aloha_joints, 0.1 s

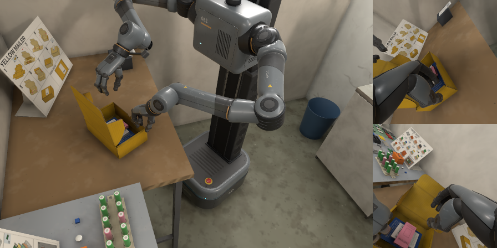R joints 73 72 -75 130 41 -68 83, 571 -106 1058, 15 2 -99, 98 8 15, 27, tips 17 25 124, 25 68 125, 6 68 125, -13 40 67. L joints 58 55 -73 118 67 -43 -12, 510 5 905, 19 2 -98, -11 99 0, 26, tips 17 -25 124, 25 -68 125, 6 -68 125, -13 -40 67. Torso joints 674. Base. Camera 928 679 1743, -49 -49 -72, -75 66 5
[1.012, 0.965, -1.271, 2.051, 1.172, -0.755, -0.206, 0.27, 0.017, -0.025, 0.124, 0.025, -0.068, 0.125, 0.006, -0.068, 0.125, -0.013, -0.040, 0.067, 1.266, 1.253, -1.311, 2.273, 0.719, -1.192, 1.441, 0.28, 0.017, 0.025, 0.124, 0.025, 0.068, 0.125, 0.006, 0.068, 0.125, -0.013, 0.040, 0.067, 0.674, 0.000, 0.000, 0.000]

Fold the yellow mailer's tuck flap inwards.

[0.992, 0.929, -1.295, 1.972, 1.187, -0.703, -0.300, 0.28, 0.017, -0.025, 0.124, 0.025, -0.068, 0.125, 0.006, -0.068, 0.125, -0.013, -0.040, 0.067, 1.346, 1.231, -1.312, 2.196, 0.776, -1.169, 1.404, 0.27, 0.017, 0.026, 0.124, 0.026, 0.068, 0.125, 0.006, 0.067, 0.125, -0.013, 0.040, 0.067, 0.669, 0.000, 0.000, 0.000]
